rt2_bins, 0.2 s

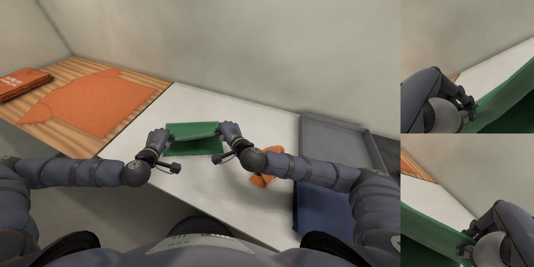R 489 -78 105, 50 22 -84, 83 17 54, 0, tips 17 42 125, 22 54 127, 2 48 125, -12 47 122, -28 49 110. L 454 123 106, 52 -15 -84, -84 6 -53, 0, tips 15 -45 124, 23 -54 127, 4 -43 123, -13 -47 122, -28 -49 109. Base. Head 0 52. Camera 126 0 567, 62 0 -78, 0 -100 0

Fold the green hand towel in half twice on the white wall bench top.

0 133 128 147 126 134 129 254 128 128 128 128 128 128 128 128 128 128 128 128 128 128 128 134 128 150 128 135 127 254 128 128 128 128 128 128 128 128 128 128 128 128 128 128 128 128 128 128 128 128
